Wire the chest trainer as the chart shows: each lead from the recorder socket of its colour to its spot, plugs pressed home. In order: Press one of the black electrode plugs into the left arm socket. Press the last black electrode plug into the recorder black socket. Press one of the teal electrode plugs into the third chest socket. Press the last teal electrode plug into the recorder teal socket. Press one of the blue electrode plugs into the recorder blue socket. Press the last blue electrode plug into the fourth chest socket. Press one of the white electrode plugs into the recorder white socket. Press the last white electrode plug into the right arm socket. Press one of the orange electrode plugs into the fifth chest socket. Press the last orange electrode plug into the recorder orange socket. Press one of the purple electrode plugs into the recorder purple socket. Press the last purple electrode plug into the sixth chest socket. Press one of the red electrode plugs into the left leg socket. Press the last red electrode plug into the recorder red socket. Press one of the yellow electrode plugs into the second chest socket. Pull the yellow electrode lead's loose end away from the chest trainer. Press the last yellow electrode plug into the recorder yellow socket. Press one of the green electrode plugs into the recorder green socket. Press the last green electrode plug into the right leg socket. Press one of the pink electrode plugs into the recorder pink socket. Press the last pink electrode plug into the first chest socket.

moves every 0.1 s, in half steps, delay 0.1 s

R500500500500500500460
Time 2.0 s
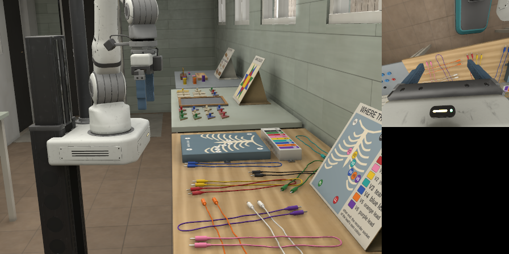C513 R472549520500600500506500600110e437452598

R512506511503500503460
R530514529510498506460
R553526549518496510460
R569536567522494517460
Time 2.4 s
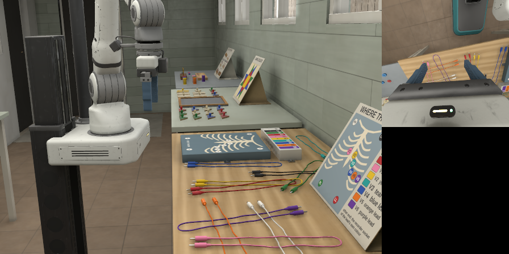C513 R478552525496600507505494600085e440453596

R578540577525492523460
R583542581526490525460
R584542580521490527460
R584540580517490529462
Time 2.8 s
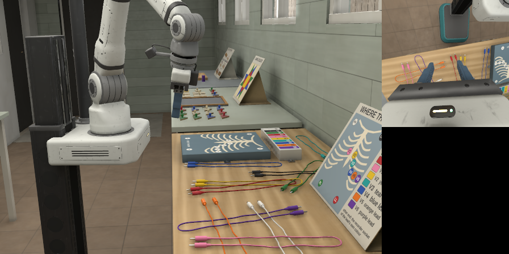C513 R495560541477595522501478597049e454458590

R584540577514490529500
R584540577512490529500
R582540576508490531500
R582540576503490530500
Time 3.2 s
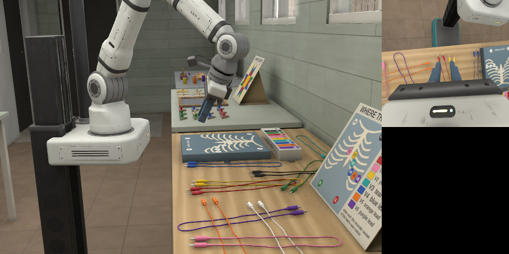C513 R512569557456586526500470596020e474467588

R584540574500492530500
R585540573497492527500
R586540571494492524500
R586540571490492523500
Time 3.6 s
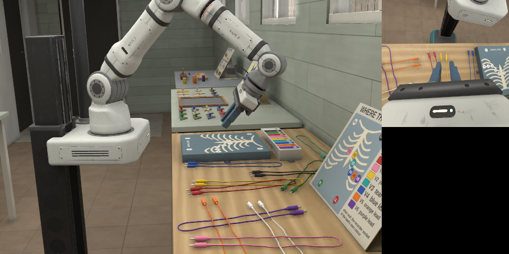C513 R530577572438575521499472596020e494481591

R586540571487494521500
R586542571485494516500
R586542571484496512500
R586544571484496509500
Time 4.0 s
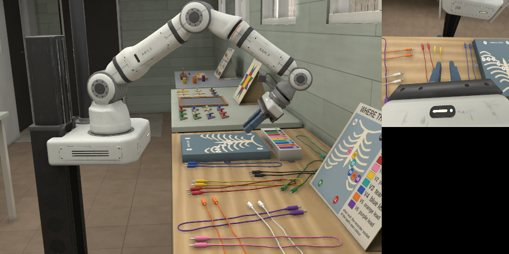C513 R548586587428568511498482598020e511498600

R583550569482498505500
R579560565482498503500
R566572556483500498500
R551586545487500497500
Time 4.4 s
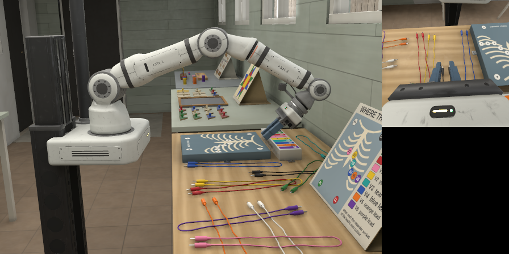C513 R563598601425567501497495600020e522519610

R531584528490502496500
R514572515
R502546504498500496500
R497520500
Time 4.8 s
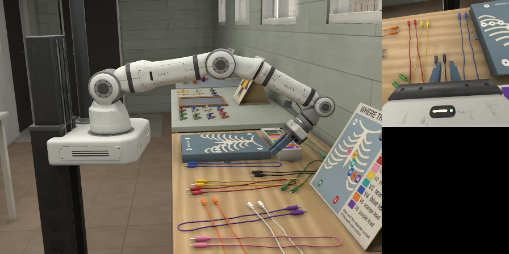C513 R567612605426568498497500600020e526533613

hold
hold
R501500499
hold
R496502499
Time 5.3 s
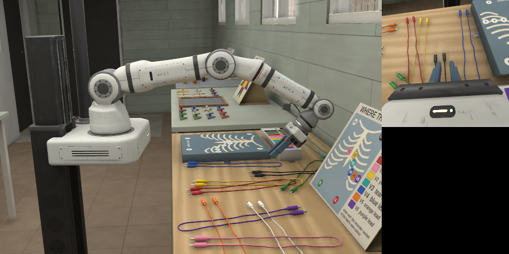C513 R567613605427568498497500600020e526532613

R479514497
R464528495
R450538493
R447542493
